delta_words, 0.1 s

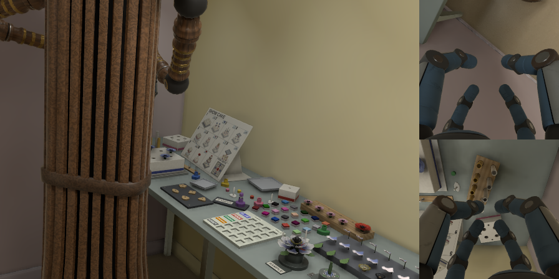R -309 428 2286, 0 100 0, 15 0 99, 31, tips 0 -25 179, 26 0 179, 0 26 179, -26 0 179. L -659 467 2127, 0 100 0, 49 0 -87, 60, tips 0 40 179, 40 0 179, 0 -40 178, -39 0 179. Base. Camera 709, 3 25 97, 99 -10 0

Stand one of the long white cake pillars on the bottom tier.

R down 8 cw 1 open 1t500500501i501501500m500500500r500500500 L right 0 open 1t500500500i500500500m500499500r499500500 B500500500
